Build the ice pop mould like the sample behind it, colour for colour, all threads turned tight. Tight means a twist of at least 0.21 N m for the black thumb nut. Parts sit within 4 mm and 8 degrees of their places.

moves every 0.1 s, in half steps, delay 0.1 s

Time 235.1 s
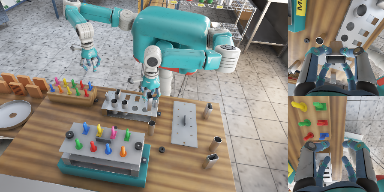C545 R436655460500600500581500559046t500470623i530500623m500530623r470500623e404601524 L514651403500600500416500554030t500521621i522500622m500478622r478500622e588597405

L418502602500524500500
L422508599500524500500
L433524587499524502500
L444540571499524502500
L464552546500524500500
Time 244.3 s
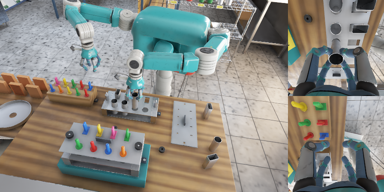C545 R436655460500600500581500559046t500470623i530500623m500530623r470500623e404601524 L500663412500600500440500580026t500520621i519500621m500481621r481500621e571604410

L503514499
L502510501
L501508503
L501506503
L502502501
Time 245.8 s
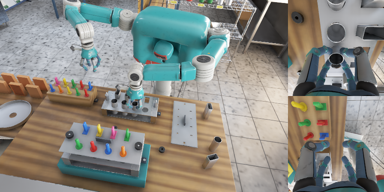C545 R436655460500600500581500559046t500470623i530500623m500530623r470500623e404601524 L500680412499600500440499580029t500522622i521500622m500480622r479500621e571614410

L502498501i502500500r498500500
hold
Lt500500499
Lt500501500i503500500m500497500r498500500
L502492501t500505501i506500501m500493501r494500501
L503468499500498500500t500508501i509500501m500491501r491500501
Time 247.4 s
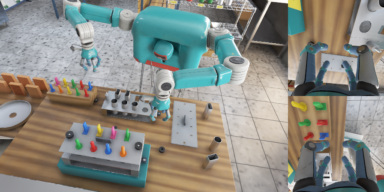C545 R436655460500600500581500559046t500470623i530500623m500530623r470500623e404601524 L532670386499600500428499569053t500533623i534500623m500467623r466500623e602607400

L596498420498488499500
L597500419500488500500
L597498419500488500500
L598498421500488500500
L598498421500490500500
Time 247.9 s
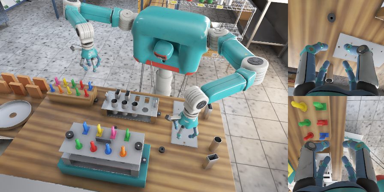C545 R436655460500600500581500559046t500470623i530500623m500530623r470500623e404601524 L559670363499600500421499561053t500533623i534500623m500467623r466500623e620607401

L594500424500490500500
L585502430498488499500
L567508444498488499500
L549514461500488500500
L525510481
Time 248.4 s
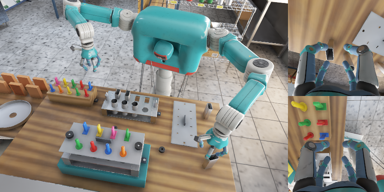C545 R436655460500600500581500559046t500470623i530500623m500530623r470500623e404601524 L583672344500600500414500552053t500533623i534500623m500467623r466500623e626610401

L509502494
L502496501498500499500
hold
hold
L502508504
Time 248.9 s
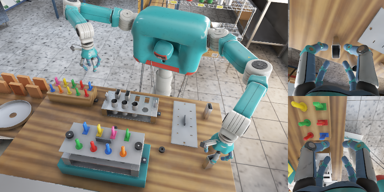C545 R436655460500600500581500559046t500470623i530500623m500530623r470500623e404601524 L586673341500600500413500549053t500533623i534500623m500467623r466500623e625611401

L504520505t500499500r501500500
L505530503t500495499i494500499m500506499r507500499
L502530501t500496500i497500500m500503500r504500500
L501524503t500495500i490500500m500510500r505500500
L501516503t500496500i494500500m500504500r504500500
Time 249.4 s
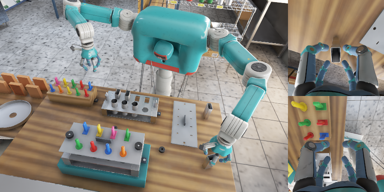C545 R436655460500600500581500559046t500470623i530500623m500530623r470500623e404601524 L587679342500600500413500549047t500530623i531500622m500470623r470500623e626614401

Lt500495500i496500500m500505500r505500500
Lt500495500i496500500m500504500r505500500
Lt500495498i492500497m500508497r508500497
Lt500482491i474500486m500527486r526500486
Lt500472483i462500473m500538473r538500473
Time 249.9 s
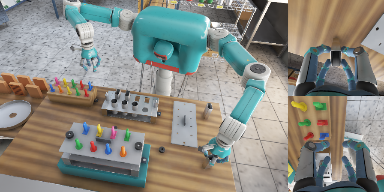C545 R436655460500600500581500559046t500470623i530500623m500530623r470500623e404601524 L587682342500600500413500549035t500524623i524500623m500476623r475500623e626615401

Lt500474484i465500476m500536475r536500475
Lt500476486i466500477m500535476r535500477
Lt500477486m500534476r534500477
L495486507500496500500i467500478m500534477r533500478
L486466517500490500500t500478487
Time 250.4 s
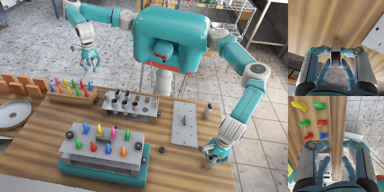C545 R436655460500600500581500559046t500470623i530500623m500530623r470500623e404601524 L587682342500600500413500549030t500522621i522500621m500478622r478500622e626615401

L467452538500484500500
L445450562500476500500
L430454578501472498500
L422454585501470498500e492466502
L419456590500470500500e483462500
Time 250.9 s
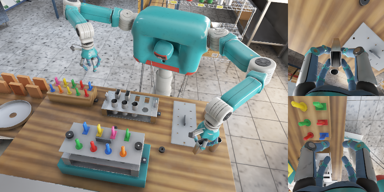C545 R436655460500600500581500559046t500470623i530500623m500530623r470500623e404601524 L573670356500600500405500531030t500522621i522500621m500478622r478500622e628608402

L419458590500470500500
L419458590500470500500
L417456589500470500500
L417458589500472500500
L420458588500472500500
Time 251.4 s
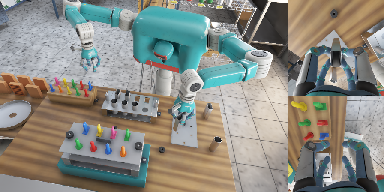C545 R436655460500600500581500559046t500470623i530500623m500530623r470500623e404601524 L550659380500600500400500504030t500522621i522500621m500478622r478500622e620600402

L419458590500470500500
L419460590500470500500
L417462589502470501500
L417466589500470500500
L417482589500470500500
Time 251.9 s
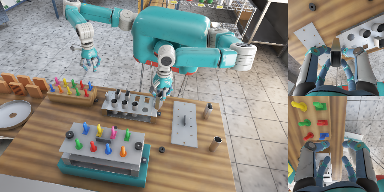C545 R436655460500600500581500559046t500470623i530500623m500530623r470500623e404601524 L527649404500600500403500477030t500522621i522500621m500478622r478500622e601593403

L418506592500470500500
L422532585500470500500e413502528
L432550575500472500500
L448558559500472500500
L463556540499470502500
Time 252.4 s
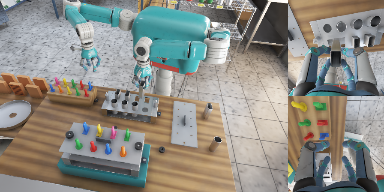C545 R436655460500600500581500559046t500470623i530500623m500530623r470500623e404601524 L506656426501600500413501451030t500522621i522500621m500478622r478500622e577592410

L479540524499478502500
L493518510500490500500
L501502503
hold
hold
L499504502499500502500
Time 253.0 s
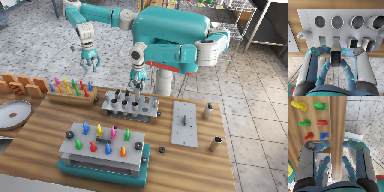C545 R436655460500600500581500559046t500470623i530500623m500530623r470500623e404601524 L502664430501600500420501440030t500522621i522500621m500478622r478500622e570596413

L498512503498502503500
L498514503
L499510502
L502508501
L502506501
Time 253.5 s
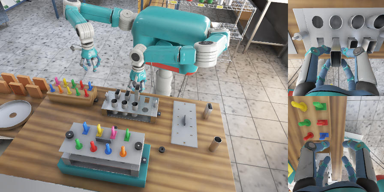C545 R436655460500600500581500559046t500470623i530500623m500530623r470500623e404601524 L502667430499600499419499441030t500522621i522500621m500478622r478500622e570598413

L502502501
hold
hold
L500518500
L500538500
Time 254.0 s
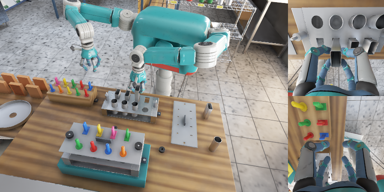C545 R436655460500600500581500559046t500470623i530500623m500530623r470500623e404601524 L502668430499600499419499441030t500522621i522500621m500478622r478500622e570598412

L499548502
L501548503t500483491i473500485m500527484r527500485
L501534503t500494497i490500496m500510496r510500496
L499516502t500501500i501500500m500499500r499500500
Lt500502500i502500500m500498500r498500500
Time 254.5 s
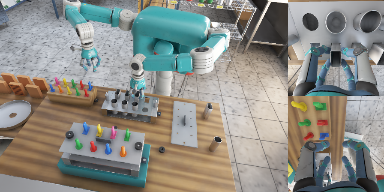C545 R436655460500600500581500559046t500470623i530500623m500530623r470500623e404601524 L502680430500600499419499441031t500522622i522500621m500478622r478500622e568605412

Lt500503500i503500500m500497500r497500500
Lr497500500
Lt500502500i502500500m500498500
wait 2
L504468501t500503500i504500500m500495500r496500500
L513440499t500505501i505500501m500494501r495500501
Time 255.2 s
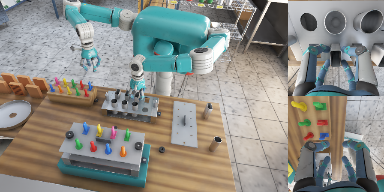C545 R436655460500600500581500559046t500470623i530500623m500530623r470500623e404601524 L502681430499600499419499441040t500527622i527500622m500474622r473500622e568605412

L542432495498498499500t500505501i505500501m500494501r495500501
L574440490500496500500t500504501i504500501r496500501
L603456484
L620472480501498498500t500502500
L625488481501498498500t500501500i501500500m500499500
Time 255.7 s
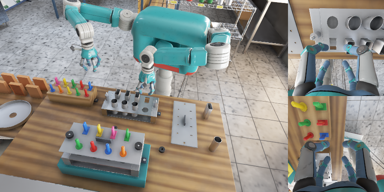C545 R436655460500600500581500559046t500470623i530500623m500530623r470500623e404601524 L516666428499600499420498440052t500532623i532500623m500467623r467500623e583595407

L626498482501496498500
L627506481
L626508479500498500500e628494505
L625510481e632498516
L625510481501498498500e633500528
